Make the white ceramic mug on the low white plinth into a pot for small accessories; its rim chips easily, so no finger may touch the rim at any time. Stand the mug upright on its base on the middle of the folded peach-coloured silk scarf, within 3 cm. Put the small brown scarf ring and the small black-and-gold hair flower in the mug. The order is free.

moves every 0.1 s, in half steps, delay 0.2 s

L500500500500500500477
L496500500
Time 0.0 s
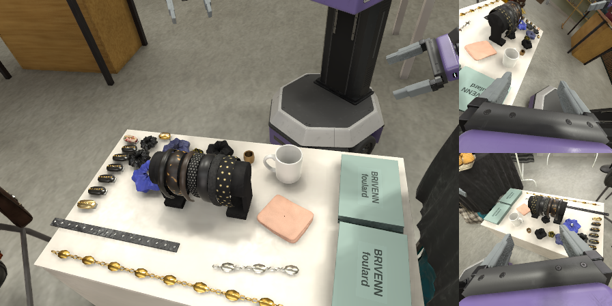C546 R464591475517557420403497477094e469550601 L586616414418551526510468594094e601515427

L488502503
L472506506498500498500
L455510509496502496500
L431516511491502493500
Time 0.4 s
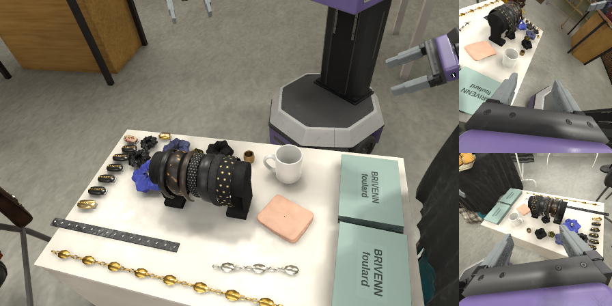C546 R464591475517557420403497477094e469550601 L585616414418551526510468594071e601515427

L411520514491504491500e446490524
L395524515489504491500e436490529
L385524518489504491500e432492533
L379526519487504489500
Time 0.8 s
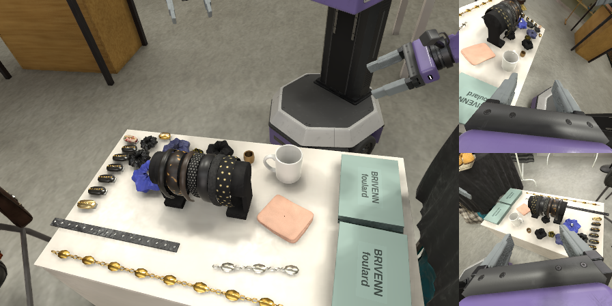C546 R464591475517557420403497477094e469550601 L571620416421556525510472595071e592513431

L377526519487504489500
L377528517487504489500e437500539
L377528515489502489500e434506537
L377528513489504489500e433510539
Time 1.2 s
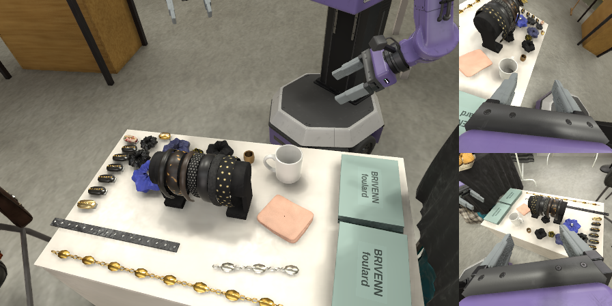C546 R464591475517557420403497477094e469550601 L553624419425562523511477597071e584512435

L375528513487504489500e433514541
L375528513487504489500e433518541
L375528513487504491500e433522543
L374528511489504491500e435528543
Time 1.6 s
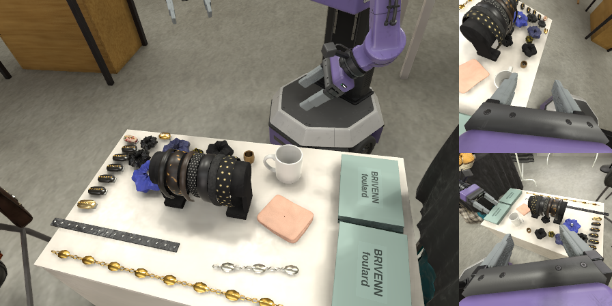C546 R464591475517557420403497477094e469550601 L532629421430568521512483598071e572514442

L374528511489504491500e435532543
L372526509489504489500e437536545
L374526511489506489500e443538538
L374528511489506489500e454540523
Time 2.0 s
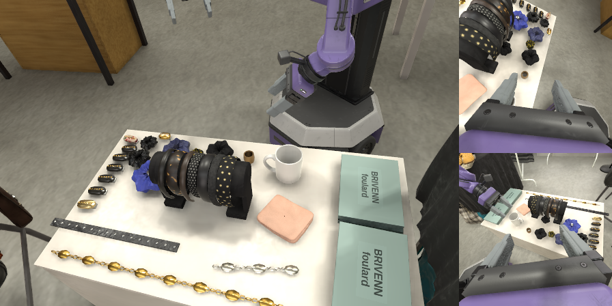C546 R464591475517557420403497477094e469550601 L511634423435574518514488598071e561518449

L374528511489506489500e462542507
L372528509487506489500e469546492
L374526507487506491500e466554494
L376524505489504491500e462562499
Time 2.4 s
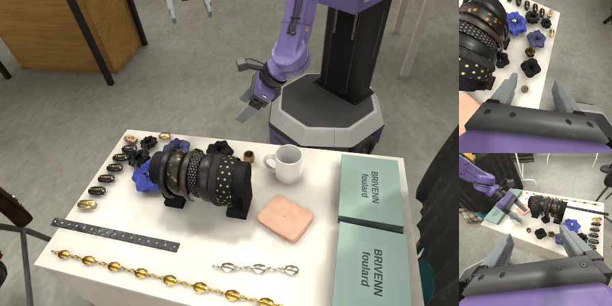C546 R464591475517557420403497477094e469550601 L490639425441579516517492598071e552525453

L380524504489504491500e460568503
L392520506491504491500e462570503
L410518504491504493500e468564506
L432512503494502494500e476552508
